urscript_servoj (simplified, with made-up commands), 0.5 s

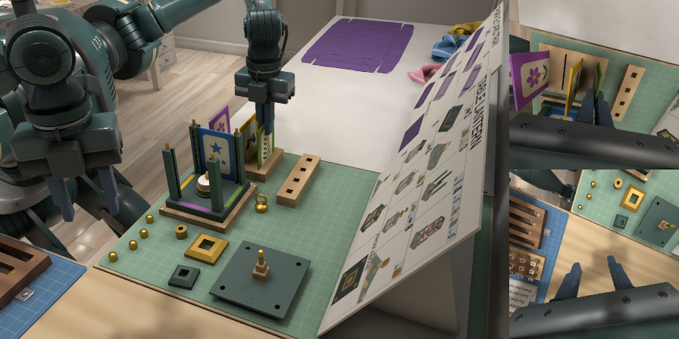R joints 137 60 -112 112 -62 100 -76, 376 -276 201, 0 0 -100, 82 58 0, 45. L joints 119 38 -112 105 111 -82 -30, 437 154 103, 0 -1 -100, 100 -1 0, 4. Torso joints 256. Base. Camera 761 -589 563, -35 74 -57, 91 41 -3
right: servoj([2.3940, 1.0490, -1.9587, 1.9540, -1.0854, 1.7407, -1.3207])
right: rq_move(150)
left: servoj([2.0790, 0.6684, -1.9498, 1.8355, 1.9427, -1.4240, -0.5164])
left: rq_move(245)
set_torso([0.256])
set_base([0.000, 0.000, 0.0000])

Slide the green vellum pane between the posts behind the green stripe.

right: servoj([2.3945, 1.0502, -1.9586, 1.9552, -1.0855, 1.7410, -1.3204])
left: servoj([2.0952, 0.6681, -1.9335, 1.8253, 1.9611, -1.4500, -0.5216])
left: rq_move(246)
